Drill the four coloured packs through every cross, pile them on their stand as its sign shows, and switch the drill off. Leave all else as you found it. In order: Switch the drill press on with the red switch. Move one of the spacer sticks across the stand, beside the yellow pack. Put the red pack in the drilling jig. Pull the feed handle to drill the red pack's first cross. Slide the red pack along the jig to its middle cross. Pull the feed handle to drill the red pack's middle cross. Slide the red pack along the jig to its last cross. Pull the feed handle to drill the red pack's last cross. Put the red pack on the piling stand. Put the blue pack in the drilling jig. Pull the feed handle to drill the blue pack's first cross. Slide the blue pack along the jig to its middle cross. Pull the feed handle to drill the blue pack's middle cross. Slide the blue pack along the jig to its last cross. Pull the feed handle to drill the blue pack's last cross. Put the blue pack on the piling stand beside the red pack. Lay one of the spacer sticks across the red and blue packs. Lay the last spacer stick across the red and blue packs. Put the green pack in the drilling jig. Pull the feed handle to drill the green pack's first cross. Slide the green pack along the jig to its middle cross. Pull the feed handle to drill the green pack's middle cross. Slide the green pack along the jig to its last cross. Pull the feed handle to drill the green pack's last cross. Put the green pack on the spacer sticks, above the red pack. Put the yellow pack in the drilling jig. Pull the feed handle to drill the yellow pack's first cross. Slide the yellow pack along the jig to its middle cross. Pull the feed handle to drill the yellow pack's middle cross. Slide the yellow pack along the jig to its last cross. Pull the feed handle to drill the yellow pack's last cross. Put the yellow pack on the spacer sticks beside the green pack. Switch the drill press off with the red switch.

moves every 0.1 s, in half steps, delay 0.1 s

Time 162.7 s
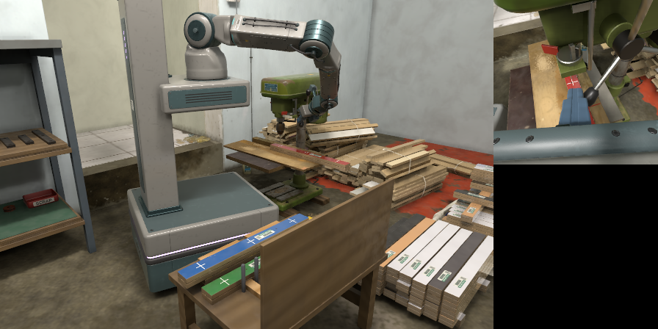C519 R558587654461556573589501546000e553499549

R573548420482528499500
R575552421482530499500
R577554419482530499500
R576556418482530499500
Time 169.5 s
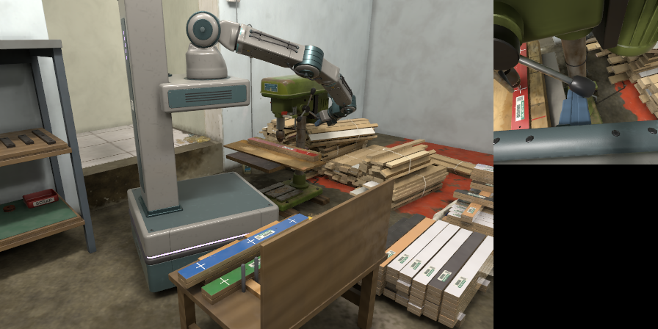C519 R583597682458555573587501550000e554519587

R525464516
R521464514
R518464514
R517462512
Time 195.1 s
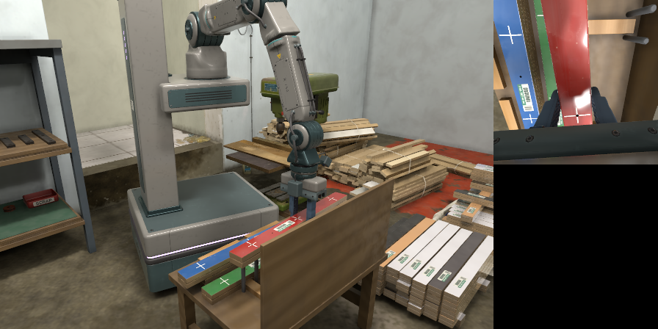C519 R533613458499600493570496429040e508479497

R533534430494508495500
R518556461
R509576486
R502584496
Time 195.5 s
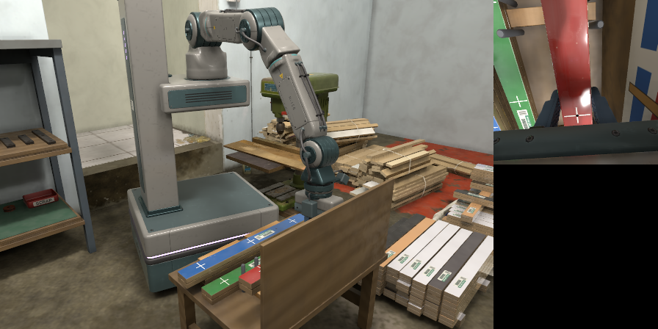C519 R540621443502600490566492425040e507495495

R501572502
R501550502
R503522500
hold
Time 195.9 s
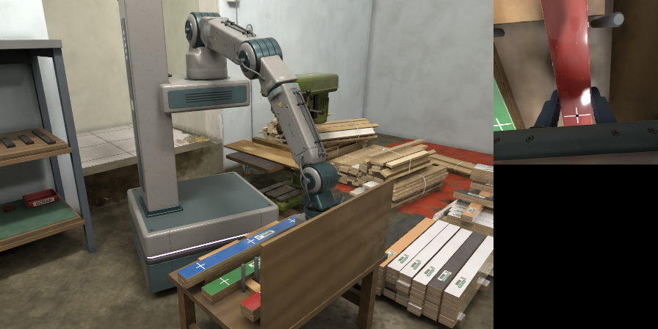C519 R540636442502599490566491426040e506513498

hold
hold
hold
hold
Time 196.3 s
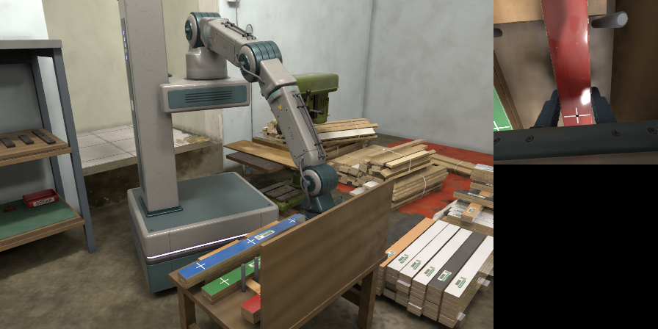C519 R540636442502599490566491426040e506513498

hold
hold
hold
hold
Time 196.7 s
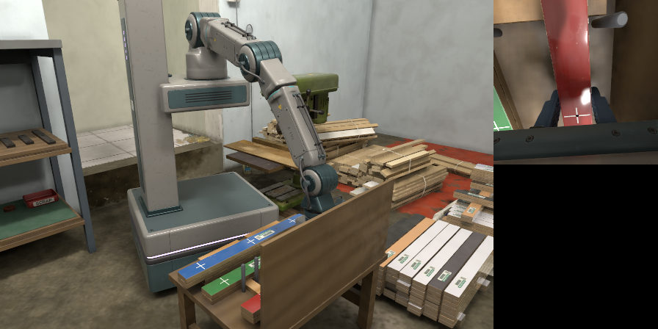C519 R540636442502599490566491426040e506513498

hold
hold
hold
R500498500
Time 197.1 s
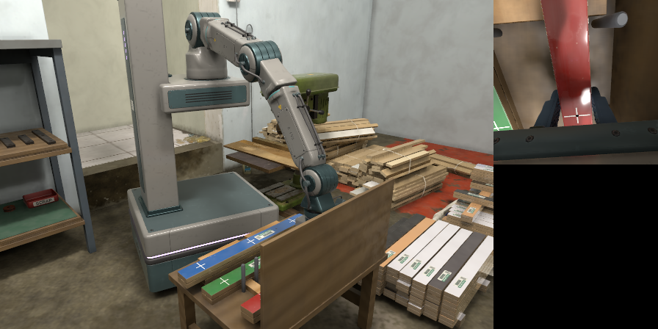C519 R540636442502599490566491426040e506513498

hold
hold
hold
hold
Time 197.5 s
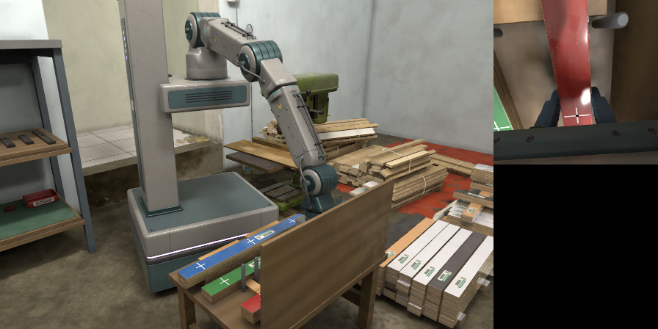C519 R540636443502599490566491426040e507513498

R500498500
hold
hold
hold
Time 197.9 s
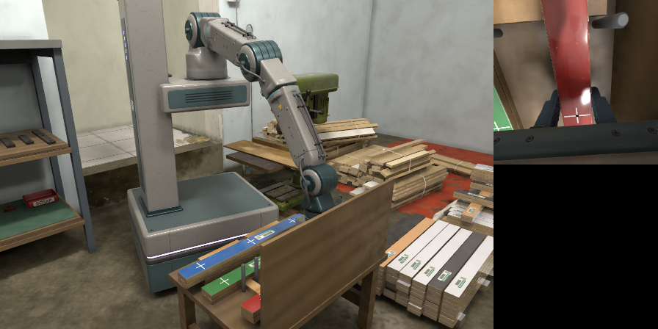C519 R540636443502599490566491426040e507513498

R500500500500500500510
R500500500500500500506
hold
hold
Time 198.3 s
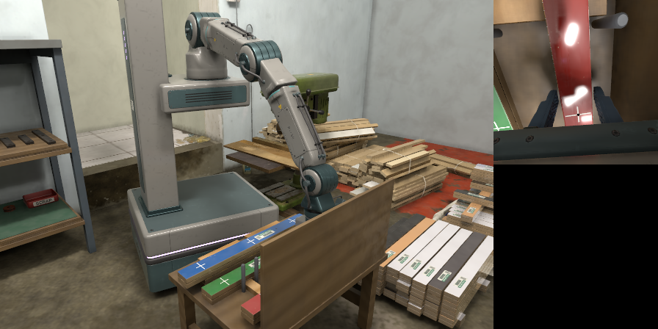C519 R540636443502599490566491426050e507513498

R500488500
R500452500
R499418498
R492400503
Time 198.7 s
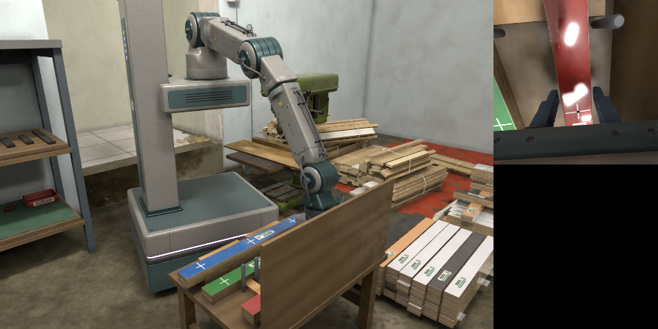C519 R540632443502599490566491426046e507508497

R475412514504502502500
R445438527506502501500
R416470541507500502500
R400488550508500501500
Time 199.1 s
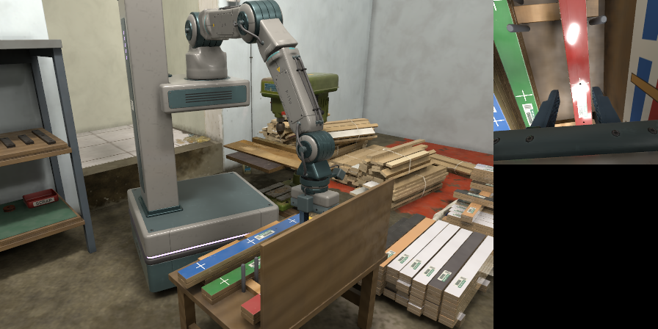C519 R535615445502600491566492425046e505486494

R397494555508500501500
R394496555508500501500
R397496553507500502500
R408498547507500502500
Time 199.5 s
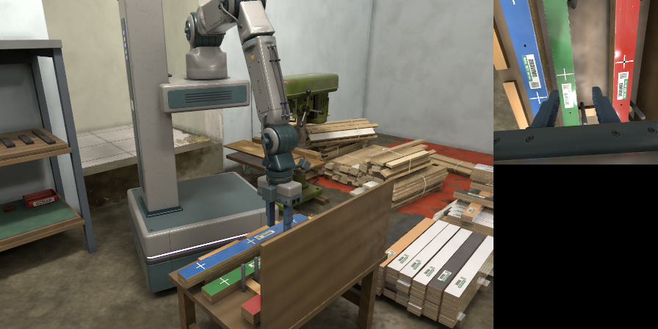C519 R511613458501600497566497425046e491474490

R426498538507500502500
R460498523
hold
hold
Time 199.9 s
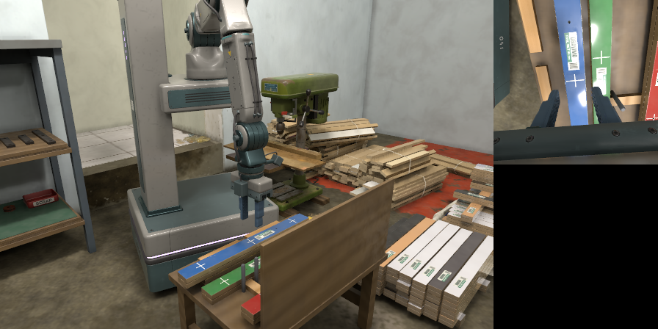C519 R499613464500600500566500425046e486471489

hold
hold
hold
hold
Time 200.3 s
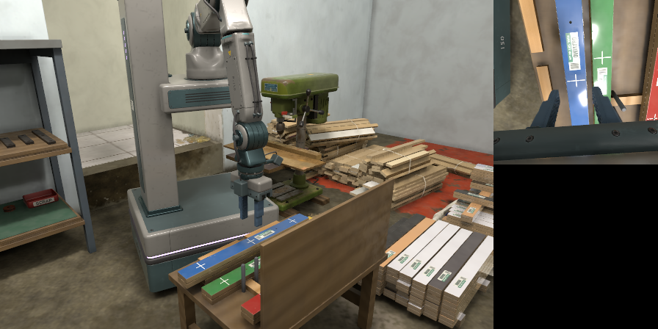C519 R499613464500600500566500425046e486471489

hold
hold
hold
hold
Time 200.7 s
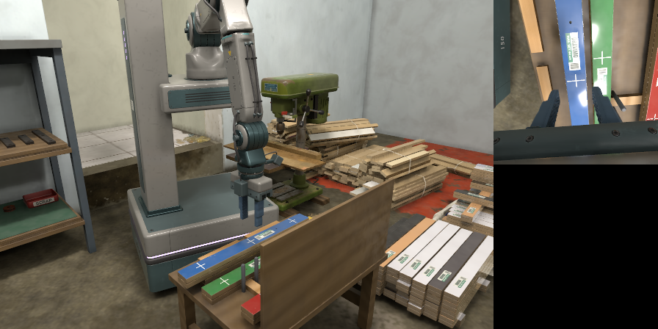C519 R499613464500600500566500425046e486471489

hold
R487528490500500500512
R476556478
R474572479
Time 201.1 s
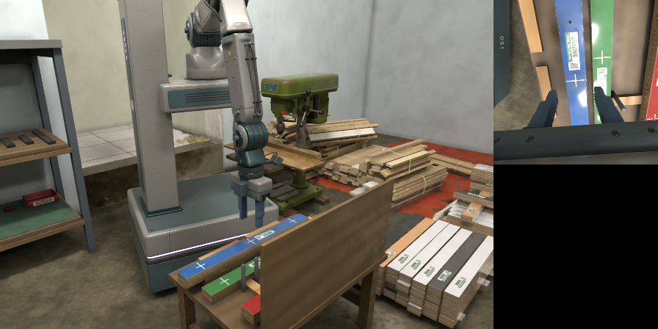C519 R499614463500600500566500425058e485473489

R485568486
R491562494
R496552498
R500532500
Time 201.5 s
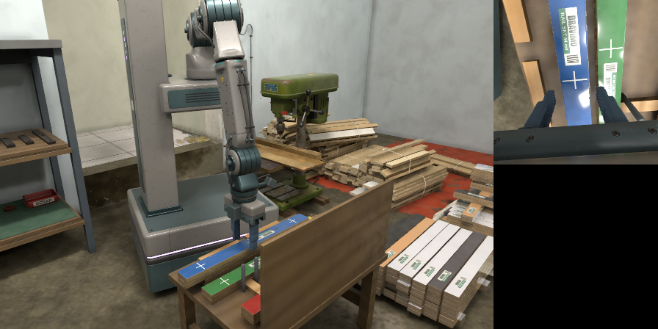C519 R494630460500600500566501425058e482490486

hold
hold
hold
hold
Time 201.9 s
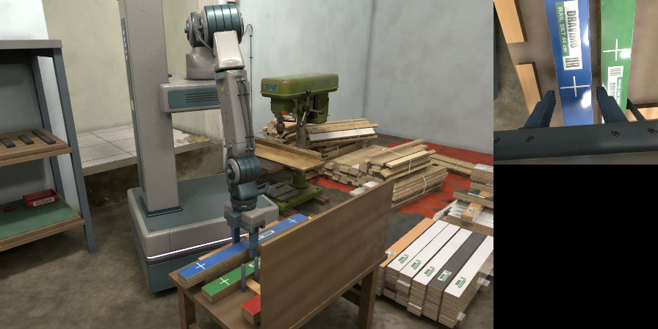C519 R494633460500600500566500425058e482491486

hold
hold
hold
hold
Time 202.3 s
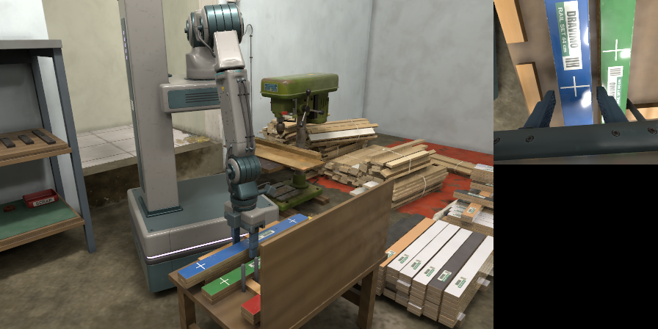C519 R495633460500600500566500425058e482491486

hold
hold
hold
hold
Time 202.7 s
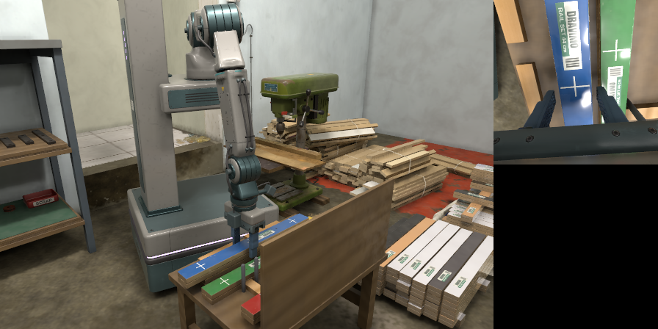C519 R495633460500600500566500425058e482491486

R500500500500500500460
R500500500500500500460
R500500500500500500460
R500500500500500500490
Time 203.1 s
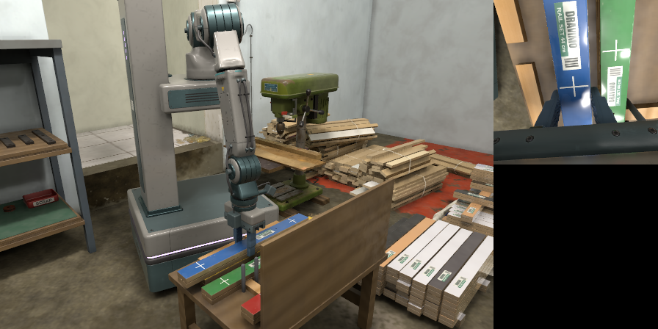C519 R495633460500600500566500425039e482491486

R500482500500500500490
R500444500500500500490
R509414508499498498500
R521406532500494500500
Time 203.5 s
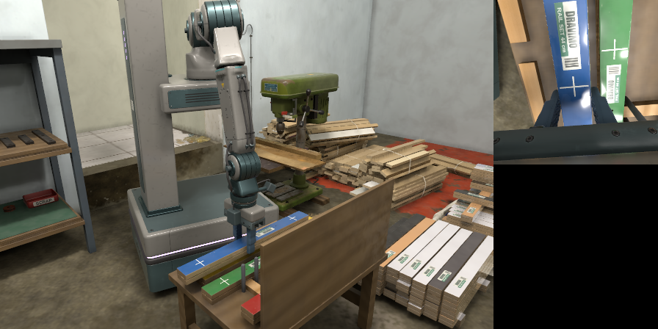C519 R494628460499600500566500425040e482487486

R536428558502488499500
R549454578502482499500
R557476592502480499500
R561484597501480502500
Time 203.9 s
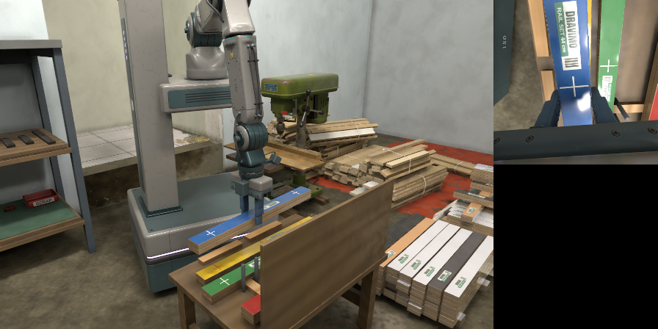C519 R501613470500600500572500430040e489470490

R561484597501480502500
R561484597500480500500
R559484598502478499500
R559486598502478499500
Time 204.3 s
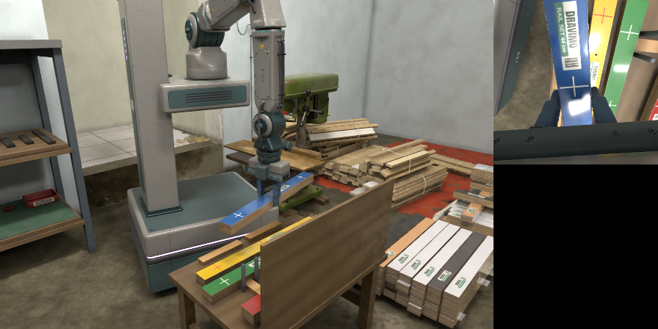C519 R515610493500600499582500443040e513464503

R559486598502478499500
R556488601500478500500
R551490601501476502500
R548492604503472500500
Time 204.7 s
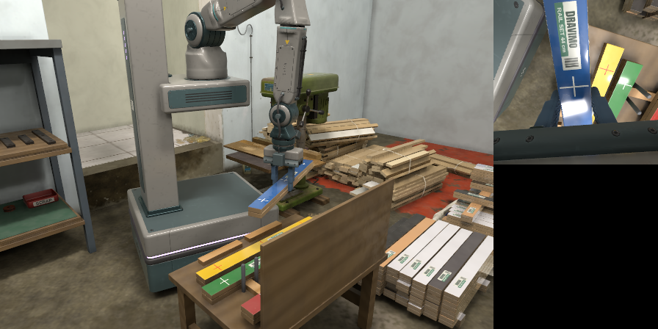C519 R525608511500600499589500455040e526462515

R543494607502470499500e561496584
R539496608502470499500
R536498611502468499500
R533500610502466499500
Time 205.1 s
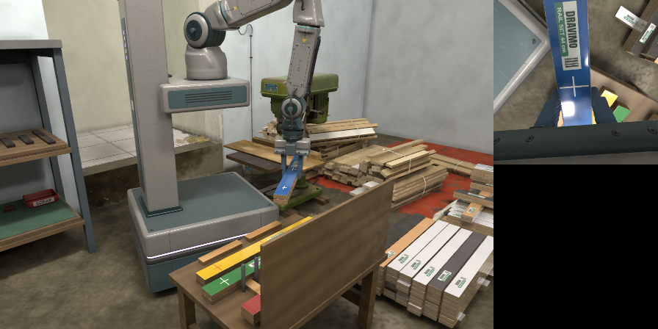C519 R535607532500600500597500474040e540461533

R527504612500464500500
R523508613501464502500
R520508613503462500500
R516510611502462499500
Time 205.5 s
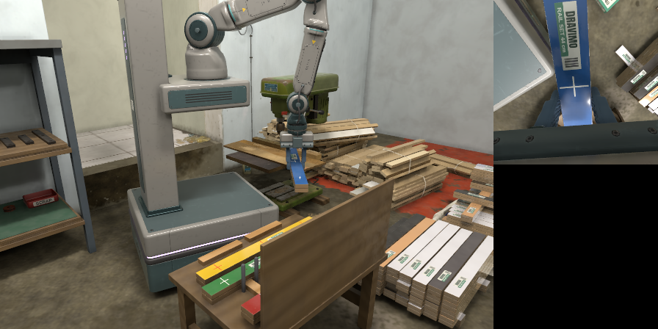C519 R541609558500600500600500502040e552463563

R510510610502460499500
R509512608500460500500
R511510607500462500500
R512512609500462500500
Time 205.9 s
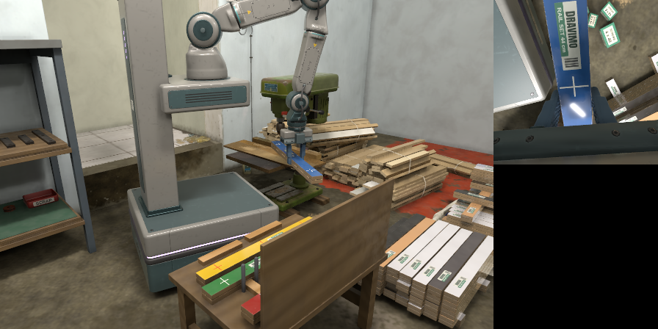C519 R543611581500600500595500531040e554466588

R515512609503462500500
R520516610503464500500
R531518607500470500500
R543522603500474500500
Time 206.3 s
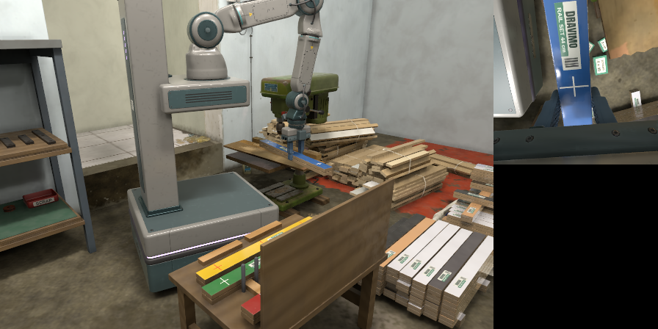C519 R546614600500600501585500552040e552468604

R555526596500480500500
R565528586502486499500
R569528578502492499500
R564526565502496499500
